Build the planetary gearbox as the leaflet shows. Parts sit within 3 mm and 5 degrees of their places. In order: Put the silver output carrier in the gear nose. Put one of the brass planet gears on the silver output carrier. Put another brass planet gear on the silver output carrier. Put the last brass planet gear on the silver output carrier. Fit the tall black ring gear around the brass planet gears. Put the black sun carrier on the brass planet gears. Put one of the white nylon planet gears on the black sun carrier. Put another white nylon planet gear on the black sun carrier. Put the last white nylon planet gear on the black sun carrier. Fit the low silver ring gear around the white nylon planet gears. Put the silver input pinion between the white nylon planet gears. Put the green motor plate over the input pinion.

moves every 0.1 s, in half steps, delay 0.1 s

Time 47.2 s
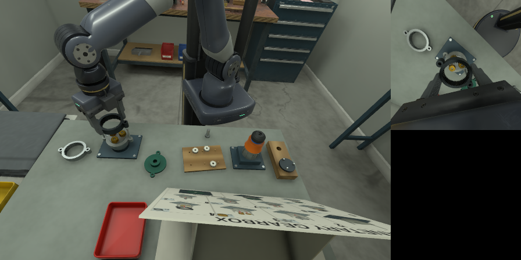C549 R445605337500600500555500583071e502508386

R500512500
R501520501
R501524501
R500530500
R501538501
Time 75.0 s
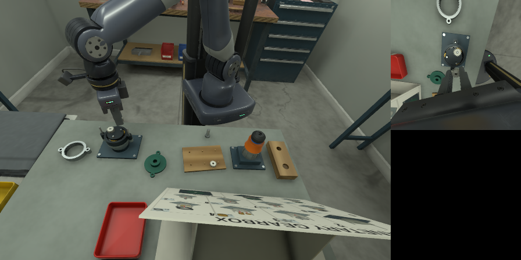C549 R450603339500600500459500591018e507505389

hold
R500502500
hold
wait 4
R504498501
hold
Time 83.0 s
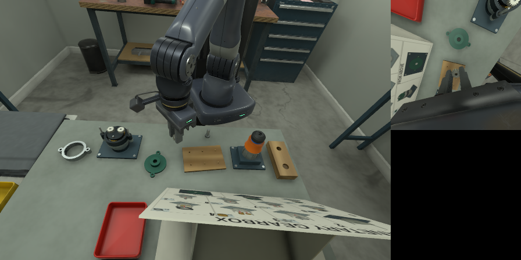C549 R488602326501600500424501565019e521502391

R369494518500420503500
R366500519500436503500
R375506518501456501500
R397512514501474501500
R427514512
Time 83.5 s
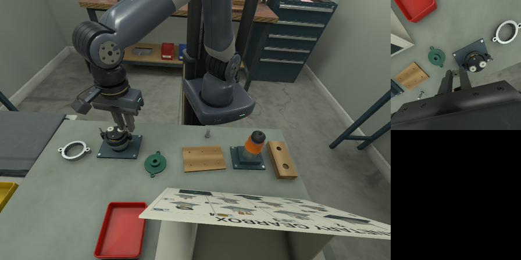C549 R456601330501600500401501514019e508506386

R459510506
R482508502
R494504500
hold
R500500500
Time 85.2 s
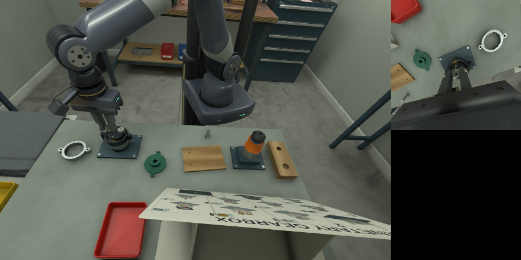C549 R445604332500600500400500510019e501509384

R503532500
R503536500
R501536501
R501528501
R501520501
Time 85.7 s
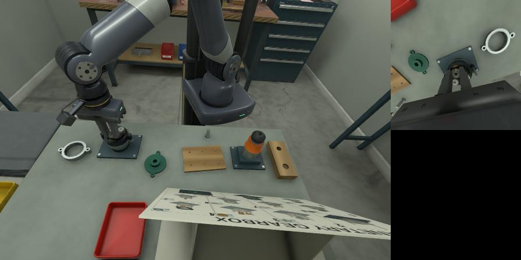C549 R446612332500600500400500510019e499511382

R501510501
hold
hold
R500498500500500500510
R500498500500500500508
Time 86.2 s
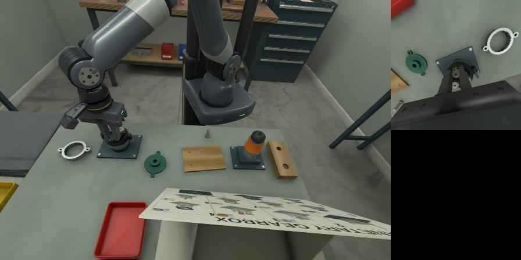C549 R446614332500600500400500510019e498512381

R501500501
hold
hold
hold
R500478500
R497460500500502500540
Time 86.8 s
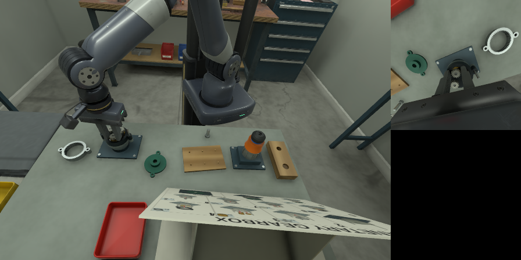C549 R446614332500600500400500510027e498512381

R473462500499510501540
R443476497500522500540
R412498495500548500540
R392524493500570500539
R392546493500576500500
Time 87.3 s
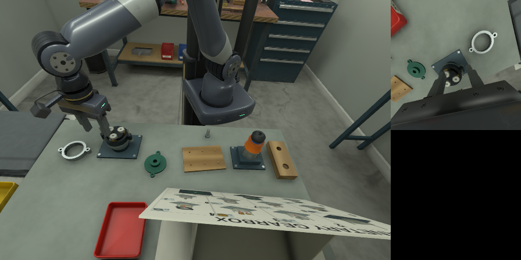C549 R431608331500600500407500536059e489518379

R402560494500568500500
R428558496499544501500
R456548498499520501500
R482528499
R494514500
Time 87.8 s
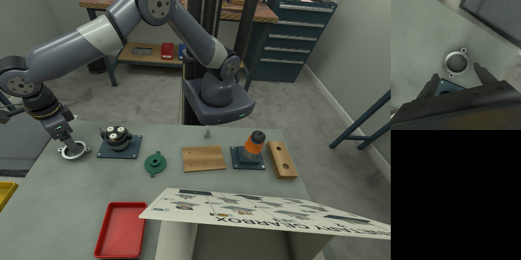C549 R411621329501600500430501571085e476532374

R500506500
hold
hold
hold
hold
R501516501
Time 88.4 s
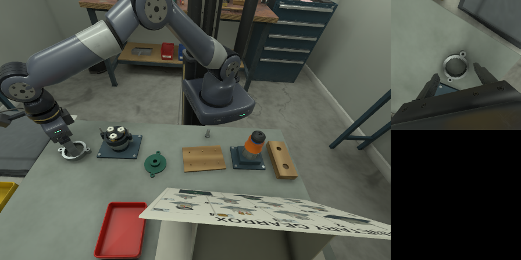C549 R410624329500600500430500571085e475533374

R501530501
R503534500
R503528500
R501520501
R501512501500500500476
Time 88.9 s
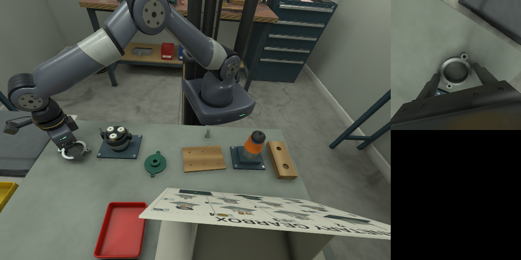C549 R410631329500600500430500571085e473536373

R501506501
hold
hold
hold
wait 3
R501486501
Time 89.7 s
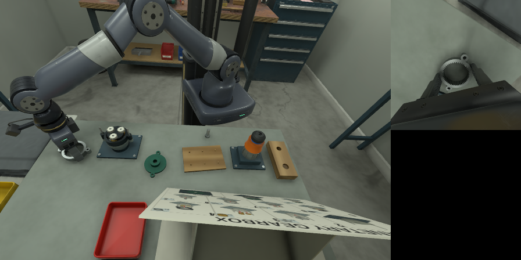C549 R410632329500600500430500571071e473537373

R503470500
R509438502
R519410503500502500500
R536396508500504500500
R551400512500504500500
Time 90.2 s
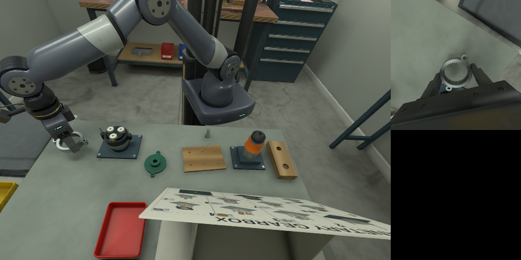C549 R413618329500600500430500572071e476531375

R574418517500504500500
R594442519500504500500
R601474520
R600498521501502499500
R577508516501502499500
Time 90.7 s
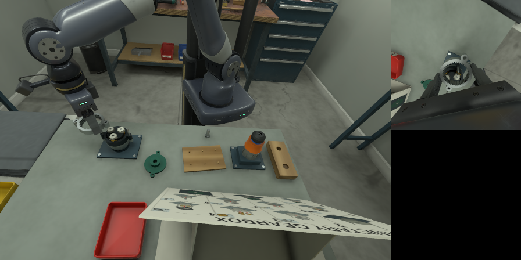C549 R435603335500600500433500574071e494513383

R550508511
R527506506
R511502502
R504502501
hold
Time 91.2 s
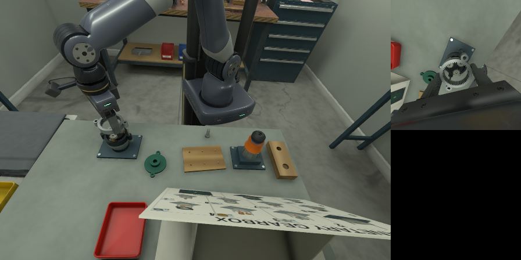C549 R445605337500600500433500574071e502508386

hold
hold
R501504501
R501512501
R500520500
R500524500
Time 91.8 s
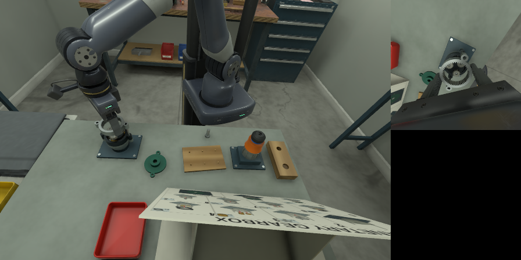C549 R445607337500600500433500574071e501509386

R501524501
R501524501
R500524500
R500522500
R501512501
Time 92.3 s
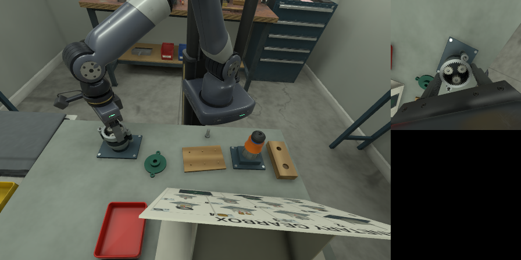C549 R445614337500600500433500574071e499510384

hold
hold
R501502501500500500510
hold
hold
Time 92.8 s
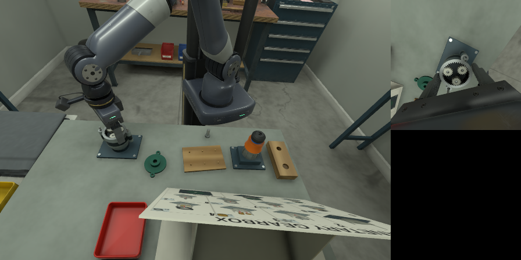C549 R445615337500600500433500574080e498511384

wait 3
R501474499
R506448500499500501460
R530442506499500501460
R559456513500500500460
R591474519500500500460
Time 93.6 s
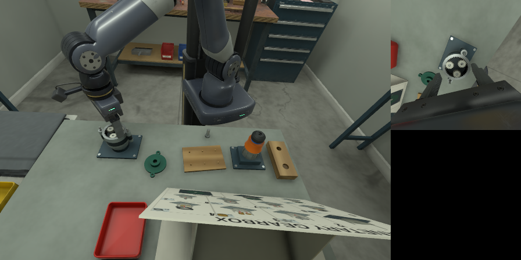C549 R448607337500600500433500574070e503508387

R613488522500500500465
R621498524
R623506526501500499500
R623512526
R624516524
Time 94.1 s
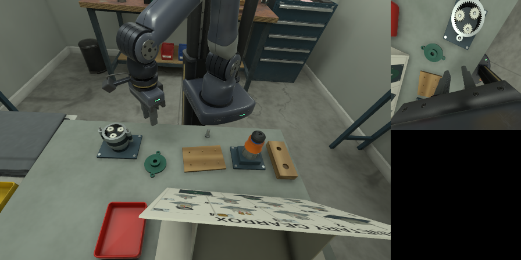C549 R477604344499600500433500574026e522500399

R621522524
R621526524
R617532523
R604536520
R577536514
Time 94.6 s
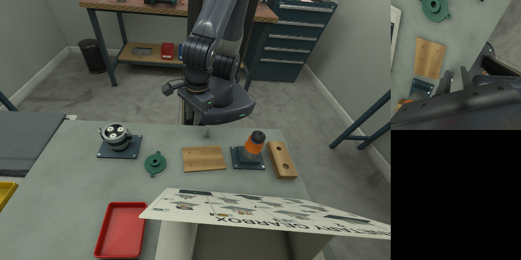C549 R510611351499600500433499574026e533497411

R551530509
R527520503
R513510501
hold
R501502501
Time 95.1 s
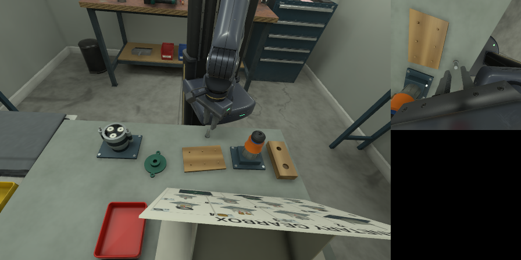C549 R523617354500600500433500574026e534497410

R500502500
hold
hold
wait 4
R497500500
hold
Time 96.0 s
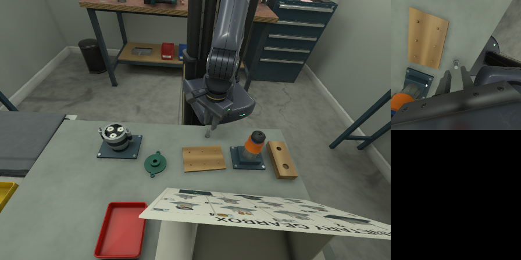C549 R523618354500600500433500574026e534497410

hold
hold
R499516499
R499532499
R499542499
R497542500
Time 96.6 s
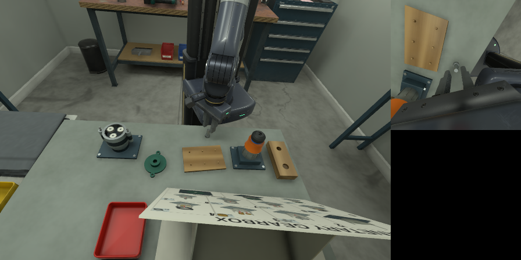C549 R522622354500600500433500574026e533498406

R499532499
R500520500500502500474
hold
R500502500
R500500500
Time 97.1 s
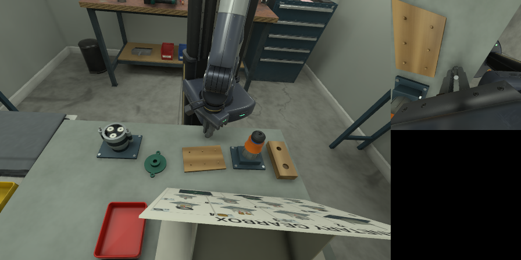C549 R522629354500600500434500575011e531499398

hold
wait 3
R500488500
R497472500
R487438499500498500500
R471410496
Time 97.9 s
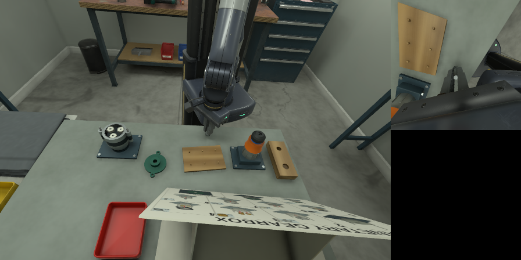C549 R522624354500600500434500575010e532498401

R441406487500496500500
R411416481500494500500
R390438478501492501500
R379456476501492501500
R371470474501492501500
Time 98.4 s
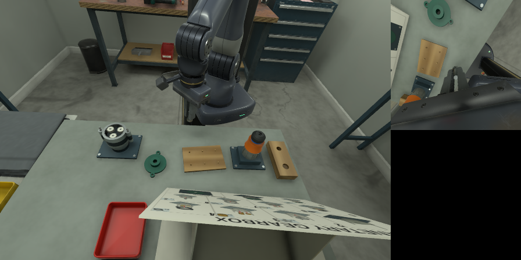C549 R501603349500600500430500571010e534497412

R367480473500490503500
R371490474500490503500
R367494473500492500500
R367500473500494500500
R374506474
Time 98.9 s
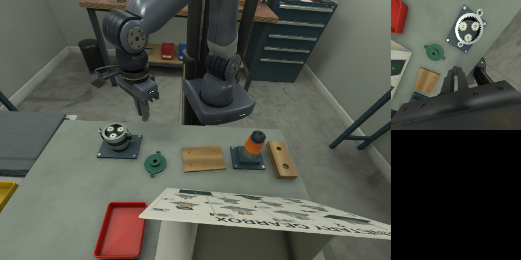C549 R466598341501600500424501565010e519500397

R399512480
R431514486
R460512490
R481508497
hold
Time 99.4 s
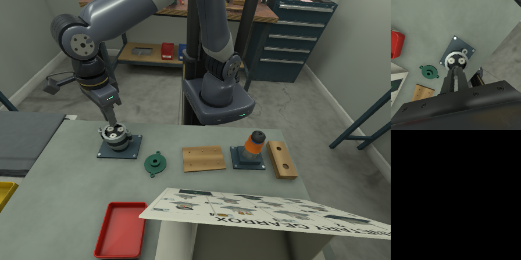C549 R446601337500600500424500565010e504507388

R497500500
R500500500
hold
hold
hold
hold
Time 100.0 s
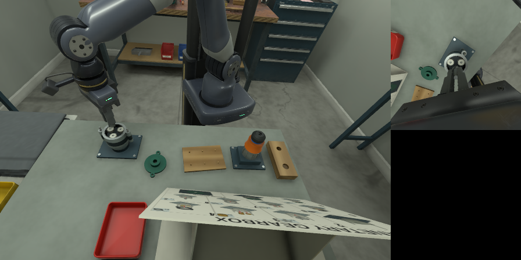C549 R445601337500600500424500565010e503508387

hold
hold
R503498500
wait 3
R501514501
R501528501
R500530500
R500528500
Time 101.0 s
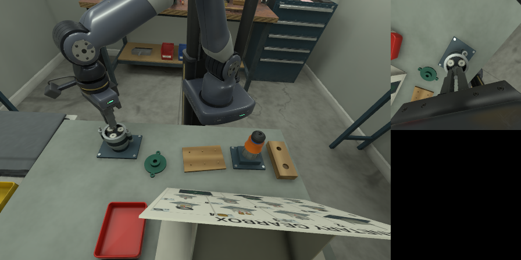C549 R445604337500600500424500565010e502508387

R501524501
R501520501
R501512501
hold
hold
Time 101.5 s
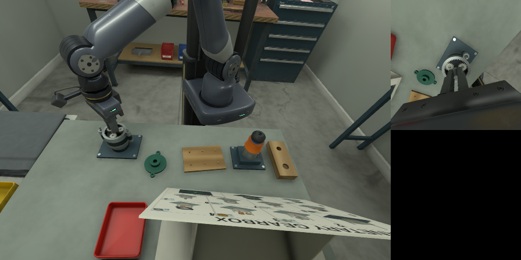C549 R445610337500600500424500565010e500509385

R500502500500498500511
hold
hold
R501498501
hold
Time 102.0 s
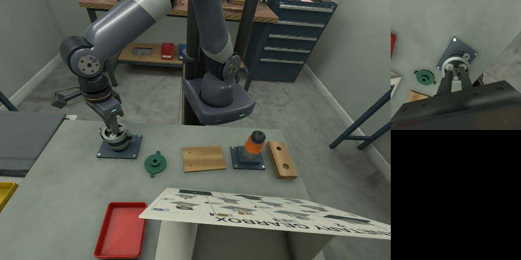C549 R445610337500600500423500564021e500510385

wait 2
R500490500
R500478500
R501460501
R507450498500500500524
R529458486
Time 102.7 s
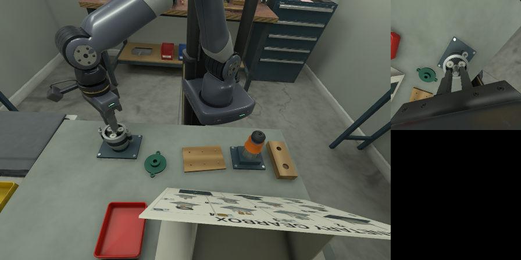C549 R445604337500600500423500564021e502508386

R555478472
R586510457
R601540449
R601566452
R589580457
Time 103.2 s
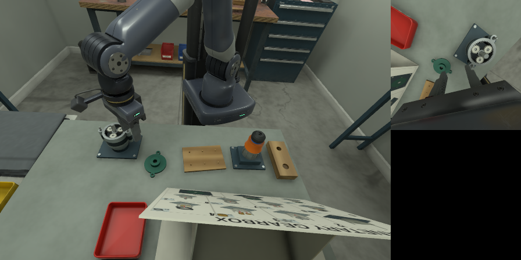C549 R465606327500600500423500564045e510506385

R565578467
R537562480
R518540492
R507520498
R503508500
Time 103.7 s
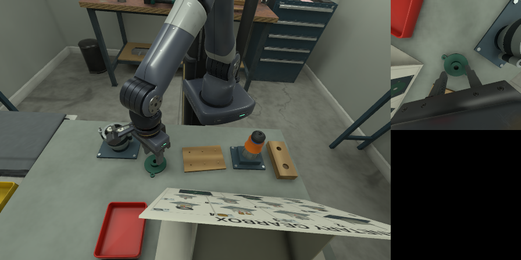C549 R478623321500600500423500564045e511509376

hold
hold
hold
R500516503
R499532504
R497538503
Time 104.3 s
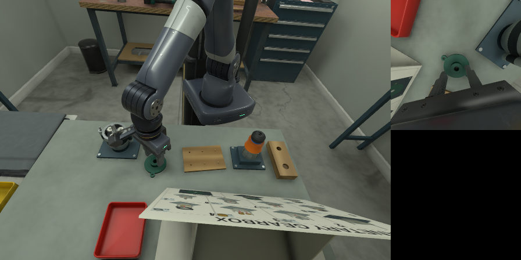C549 R478626321500600500423500564045e511510375

R499530501500502500475
R501520501
hold
hold
hold
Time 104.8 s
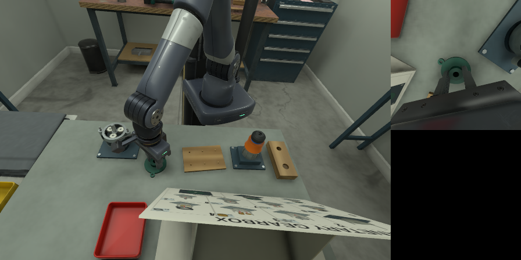C549 R478631321500600500424500565031e508512372

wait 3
R500486500
R499470501500502500500
R496442504500518500500
R492416506500540500500
R481408509500564500500
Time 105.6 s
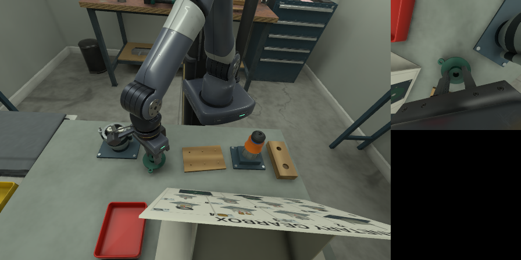C549 R477622321500600500430500572031e510510375

R472418515500582500500
R463432520500590500500
R453446525500592500500
R446460529500592500500
R438466532501592501500
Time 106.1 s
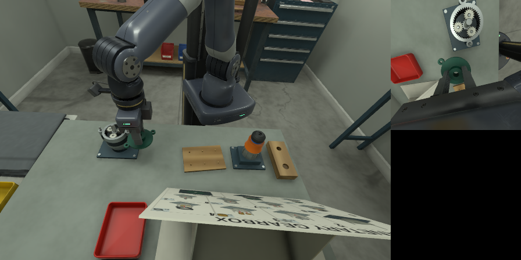C549 R467603326500600500502500600031e513505385

R428474537501582501500
R421484542500568500500
R429494538500544500500
R449502526500518500500
R471506514
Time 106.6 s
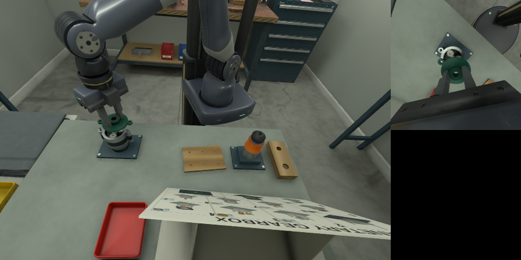C549 R448599336500600500559500581031e506506388

R488504508
R497502503
hold
hold
hold
R501508499
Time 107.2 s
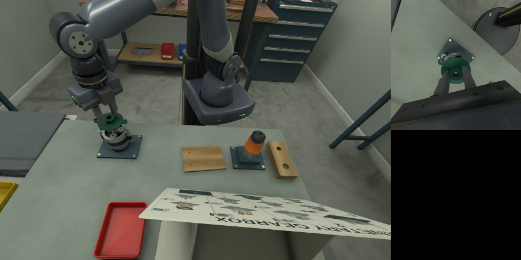C549 R445600337500600500559500581031e503507388

R501516499
R500522500
R500524500
R501524501
R501524501
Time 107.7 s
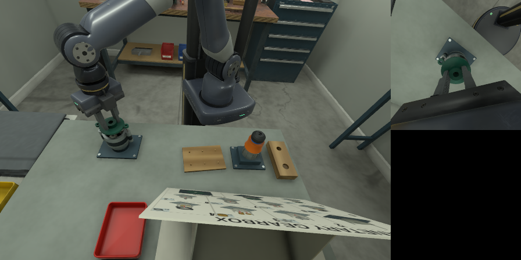C549 R445605337500600500559500581031e502508387

R501524501
R500522500
R500512500
hold
hold
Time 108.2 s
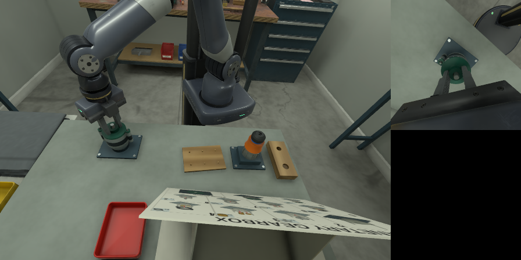C549 R445610337500600500559500581031e500509385

R503502500500500500510
hold
hold
hold
R500496500
R500488500
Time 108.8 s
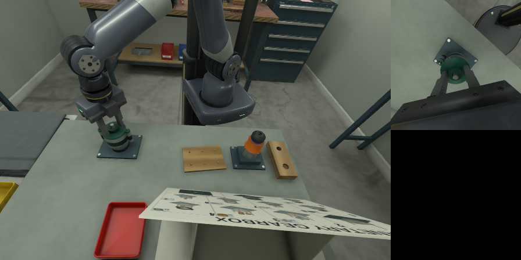C549 R445610337500600500559500581040e500509385

R500472500
R500454500
R504428504
R510402507
R525398520
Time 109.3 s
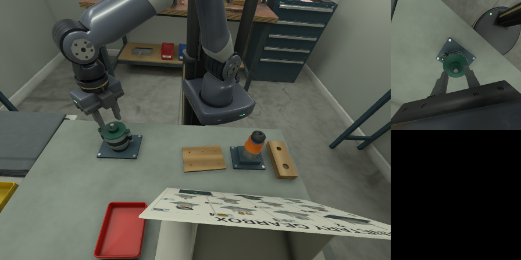C549 R445600337500600500559500581041e503507388

R544416535
R550444540
R541478535
R526500522
R512506511
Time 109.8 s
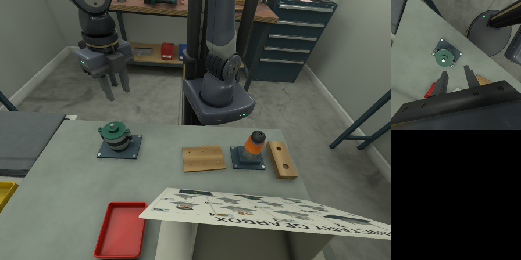C549 R456582346500600500559500581041e517500399

R504504504
R501504501
hold
hold
hold
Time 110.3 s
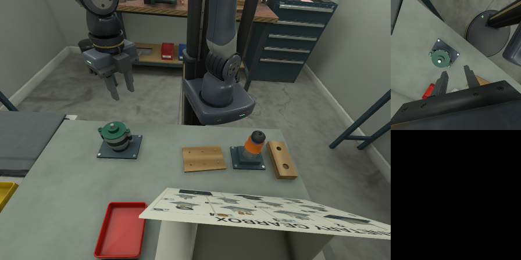C549 R457583347500600500559500581041e517500400

hold
hold
hold
hold
hold
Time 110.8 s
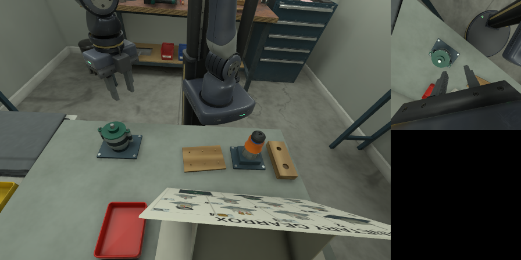C549 R457583347500600500559500581041e517500400

hold
hold
hold
hold
hold
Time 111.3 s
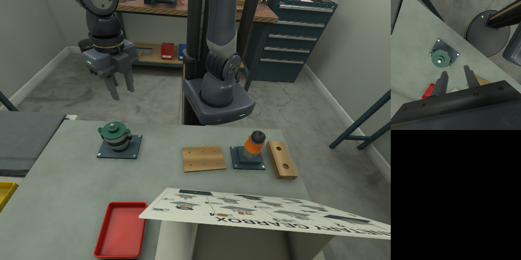C549 R457583347500600500559500581041e517500400

done
